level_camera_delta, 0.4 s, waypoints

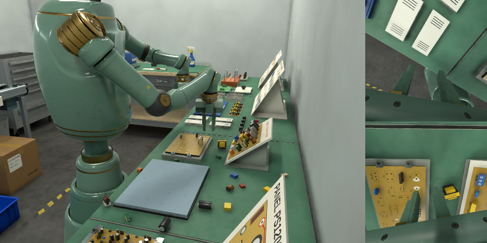R 108 427 1169, 0 100 0, 100 0 -5, 25. L 1 399 1430, 1 100 0, 5 0 -100, 44. Base. Camera 1306, 0 32 95, 100 0 0

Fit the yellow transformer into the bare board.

R529499478500593500500 L500500500
